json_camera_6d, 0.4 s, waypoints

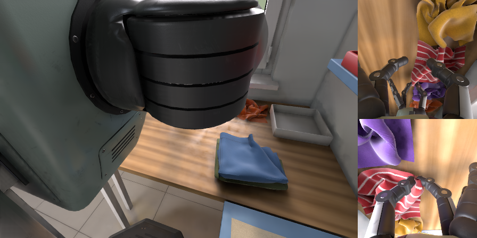R 61 -75 871, -4 79 62, -34 57 -75, 0, tips 0 -11 146, 23 91 138, 0 5 148, -23 92 138. L -112 -166 886, 15 83 54, 35 -56 75, 33, tips 0 26 145, 23 -102 129, 0 -24 147, -23 -103 129. Base. Camera 482, -5 -81 -58
{"right": {"position": [0.061, -0.075, 0.871], "rotation": [0.939, 0.241, -0.246, -0.342, 0.569, -0.748], "gripper": 0.000, "thumb": [0.000, -0.011, 0.146], "index": [0.023, 0.091, 0.138], "middle": [0.000, 0.005, 0.148], "ring": [-0.023, 0.092, 0.138]}, "left": {"position": [-0.112, -0.166, 0.886], "rotation": [-0.925, -0.079, 0.371, 0.349, -0.559, 0.752], "gripper": 0.033, "thumb": [0.000, 0.026, 0.145], "index": [0.023, -0.102, 0.129], "middle": [0.000, -0.024, 0.147], "ring": [-0.023, -0.103, 0.129]}, "base": [0.000, 0.000, 0.000]}

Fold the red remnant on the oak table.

{"right": {"position": [0.064, -0.061, 0.826], "rotation": [0.939, 0.240, -0.247, -0.342, 0.567, -0.749], "gripper": 0.000, "thumb": [0.000, 0.020, 0.125], "index": [0.023, 0.080, 0.144], "middle": [0.000, -0.041, 0.110], "ring": [-0.023, 0.090, 0.140]}, "left": {"position": [-0.111, -0.166, 0.886], "rotation": [-0.925, -0.079, 0.371, 0.349, -0.559, 0.752], "gripper": 0.033, "thumb": [0.000, 0.027, 0.144], "index": [0.023, -0.103, 0.129], "middle": [0.000, -0.024, 0.146], "ring": [-0.023, -0.103, 0.129]}, "base": [0.000, 0.000, 0.000]}
